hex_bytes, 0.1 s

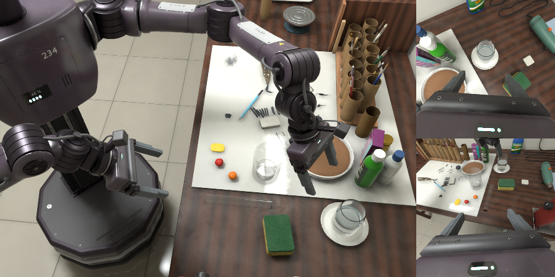R -121 721 439, 75 64 15, 19 1 -98, 100. L 257 764 455, 40 86 -33, -65 1 -76, 92. Camera 915, -1 80 59, 100 1 0

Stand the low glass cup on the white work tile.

8027FB8008008008001817FF7FC7FD800800800296
